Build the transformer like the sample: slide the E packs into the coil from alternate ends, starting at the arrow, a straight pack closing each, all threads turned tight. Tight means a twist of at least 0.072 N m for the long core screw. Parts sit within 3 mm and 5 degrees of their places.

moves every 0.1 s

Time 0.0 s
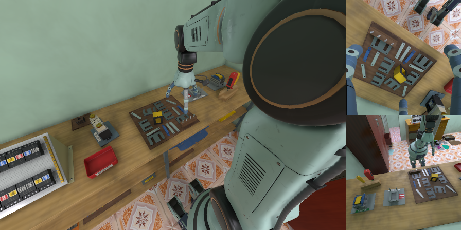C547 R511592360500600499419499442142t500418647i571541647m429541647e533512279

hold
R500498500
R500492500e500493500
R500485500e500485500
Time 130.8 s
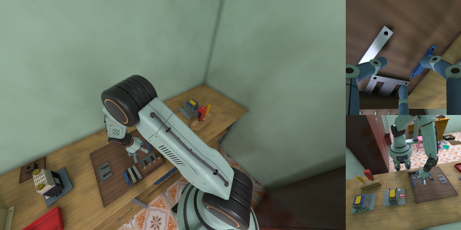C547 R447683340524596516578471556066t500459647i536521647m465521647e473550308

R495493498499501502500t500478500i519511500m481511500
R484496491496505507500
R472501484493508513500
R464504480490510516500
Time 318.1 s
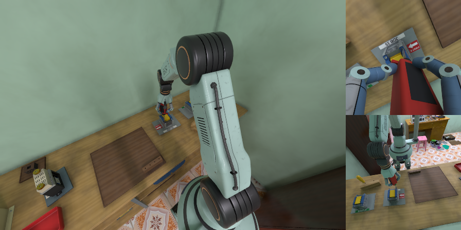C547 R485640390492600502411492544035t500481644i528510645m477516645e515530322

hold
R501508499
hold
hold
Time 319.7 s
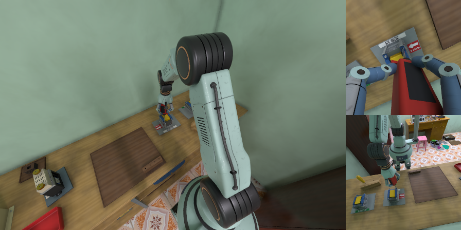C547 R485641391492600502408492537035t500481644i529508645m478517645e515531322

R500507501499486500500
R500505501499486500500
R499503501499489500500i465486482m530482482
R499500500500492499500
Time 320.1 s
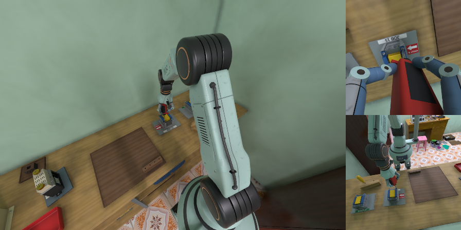C547 R485641391492600500402492521035t500481644i528509645m478516645e515531323

R500490500
R500479500500499500500
R498476503i466485481m531483481
R495482508
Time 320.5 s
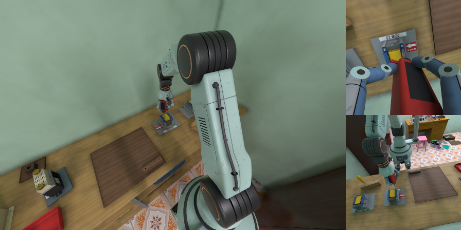C547 R484633392492600500402492518035t500480644i529508645m478516645e516529321

R489491518
R483496528
R480499531
R481499529
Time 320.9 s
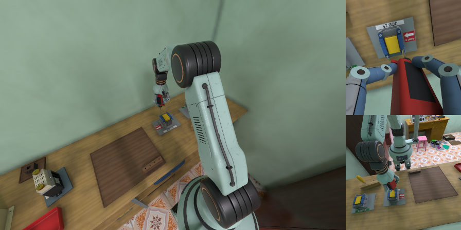C547 R477632403493600500402493518035t500480644i529508645m478516645e512536327

R488499520
R494499510501500500500
R498499503i466485481m531484481
hold
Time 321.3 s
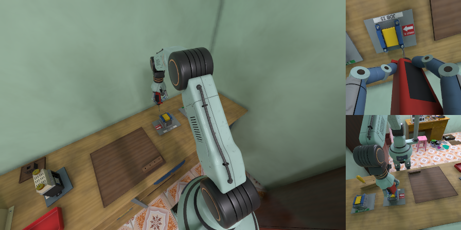C547 R475632407493600500402493518035t500480644i529507645m479517645e510541332

hold
R500500500
R500506500
R500513501
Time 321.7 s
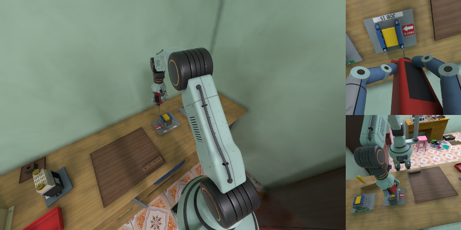C547 R475634408493600500402493518035t500480644i529507645m479517645e510541332

R501517501
R501517500
R500515499
R500513499
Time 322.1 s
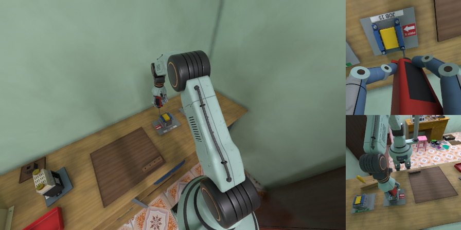C547 R475640408493600501402493518035t500481644i529507645m479517645e509544334

R500511499
hold
R500510500i464489482m528479482
R500509500
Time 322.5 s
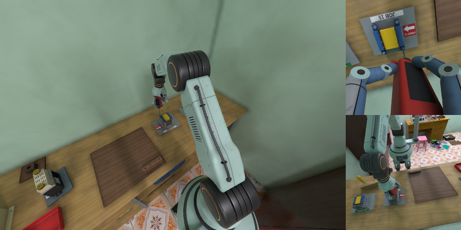C547 R475640408492600501402492518035t500481644i529508645m478517645e509544334

hold
hold
hold
hold
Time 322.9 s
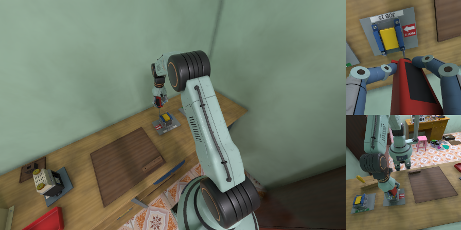C547 R475640408492600501402492518035t500481644i529508645m478516645e509544334

hold
hold
hold
hold
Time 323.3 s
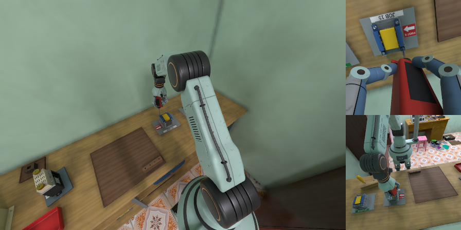C547 R475640408492600501402492518035t500481644i529508645m478516645e509544334

hold
R500508500
R500508500
R500509500
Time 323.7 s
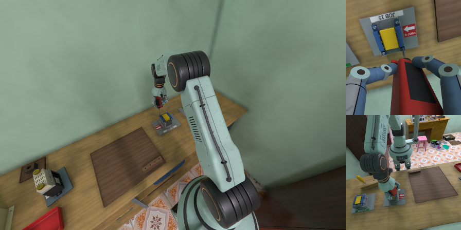C547 R475641408492600501402492518035t500481644i529508645m478516645e509544335

hold
hold
hold
hold
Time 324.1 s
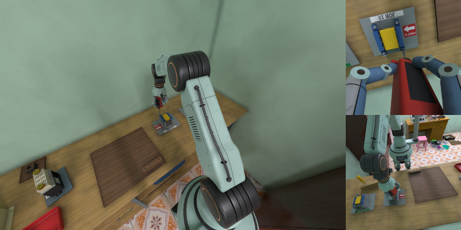C547 R475641408492600501402492518035t500481644i529508645m478516645e509544335

hold
R500508500
hold
R499509500m527478482
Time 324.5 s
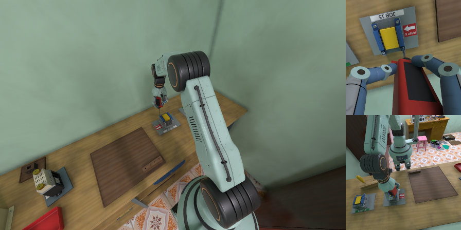C547 R475641408492600501402492517035t500481644i530506645m480519645e509544335

Ri463491482m526476482
Ri463490482m526477482
R500509499
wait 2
R500509499499494500500
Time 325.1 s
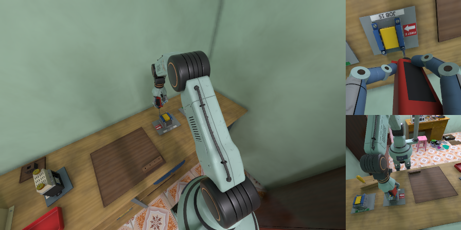C547 R475641408492600501401492515035t500481644i530506645m480518645e509544335

R500509500499487500500
R500508501499484499500
R499507501499483499500
R499505501499486500500
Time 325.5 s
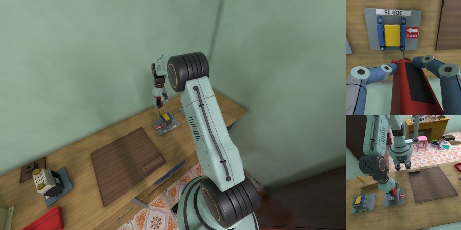C547 R475641409492600499401492492035t500481644i528509645m477515645e509545335

R500501500499491500500m530481481
R500491500
R501481500500498499500i466486481m531482480
R503477502
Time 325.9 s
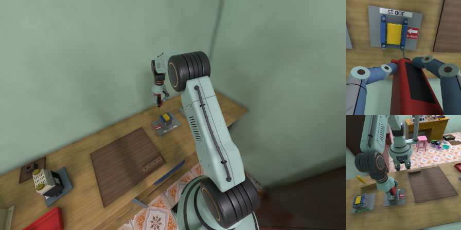C547 R475636408492600498401492485035t500481644i528509645m477515645e510544334

R508482504500500500500
R517490510
R525496514
R527499516i466485481m531483481
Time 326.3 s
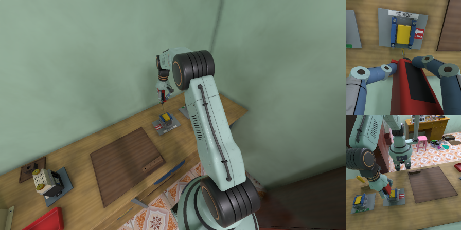C547 R483632413492600498401492486035t500481644i528508645m477516645e513544335

R524499514
R515499508499500499500
R507499503
hold
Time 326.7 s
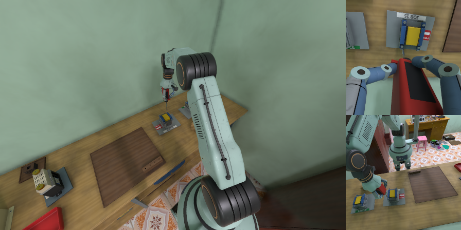C547 R488632416493600497401492486035t500481644i529508645m478516645e516546338

hold
R500499500
hold
R500500500
R500506500501500501500
R500512500
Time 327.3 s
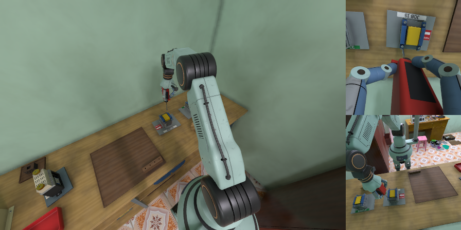C547 R488633416492600498401492486035t500481644i529508645m478516645e516546338

R501515501501500501500
R501516500
R500515500
R500513500
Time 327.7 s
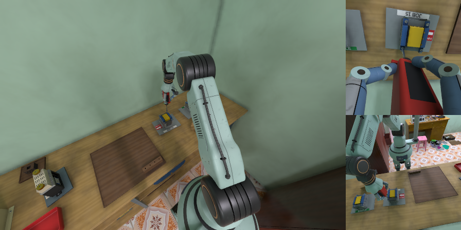C547 R488640417492600499401491486035t500481644i529508645m478517645e515548340

R500511499
hold
Ri464489481m528479481
R499509500
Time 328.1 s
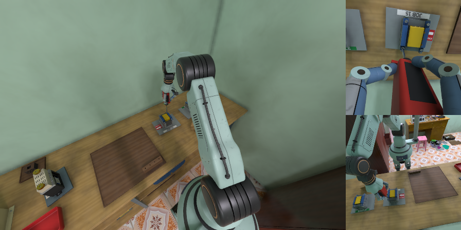C547 R488640417491600499401491486035t500481644i529508645m478517645e515548340

hold
hold
hold
hold
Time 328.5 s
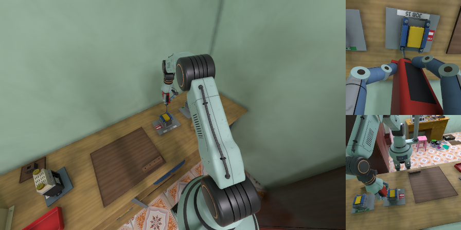C547 R488640417491600499401491486035t500481644i529508645m478516645e515548340

R500508501
hold
hold
R499508500
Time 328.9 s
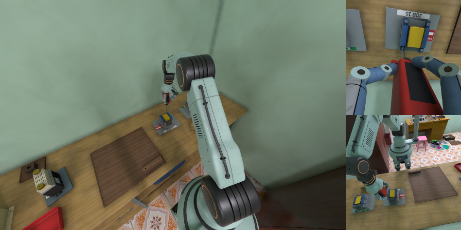C547 R488640417491600499401491486035t500481644i529508645m478516645e515548340

R499509500
hold
hold
hold
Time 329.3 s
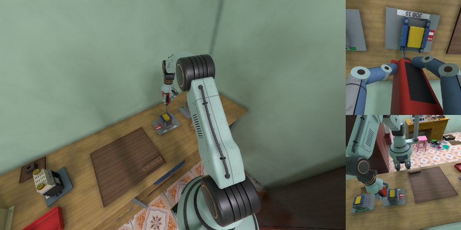C547 R488640417491600499401491486035t500481644i529508645m478516645e515548340

hold
hold
R500509500
hold
